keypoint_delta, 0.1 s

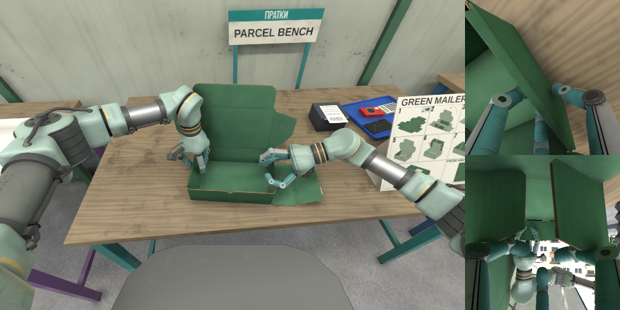R 92 497 387, -90 43 0, -20 -43 -88, 38, tips 0 -28 131, 16 17 130, -25 14 133. L -115 547 440, 3 100 -7, -100 4 9, 23, tips 0 24 147, 14 -11 148, -12 -10 149. Base. Head 0 48. Camera 590, 0 74 67, 100 0 0

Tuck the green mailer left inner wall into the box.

R499513499498496505497493497t500498500i509497502m500500500 L499506498516499503483500506t500501500i493507498m501504498 B500500500
